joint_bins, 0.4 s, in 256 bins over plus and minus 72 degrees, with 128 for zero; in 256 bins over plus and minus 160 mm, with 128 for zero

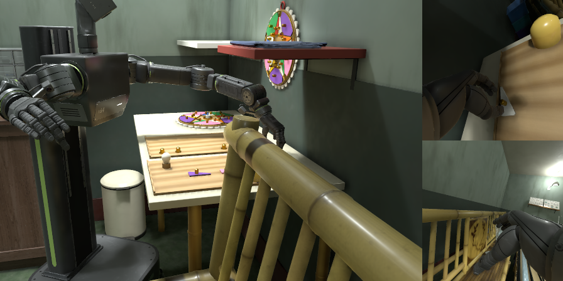R joints 114 125 -96 122 53 -38 61, 390 -577 258, 72 1 -69, 53 -65 54, 81, tips 13 -10 103, 18 89 104, 3 90 105, -11 90 102, -24 88 86. L joints 83 31 -90 68 77 -48 14, 678 135 51, 0 0 -100, -90 44 0, 30, tips 13 -18 105, 20 -61 105, 6 -61 106, -8 -34 56, -18 -33 50. Torso joints 576. Base. Camera 815 -1084 437, -27 92 -29, 96 29 1

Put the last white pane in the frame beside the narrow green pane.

128 128 128 128 128 128 128 255 128 128 128 128 128 128 128 128 128 128 128 128 128 128 128 128 128 128 128 128 128 128 96 128 128 128 128 128 128 128 128 128 128 128 128 128 128 128 128 128 128 128
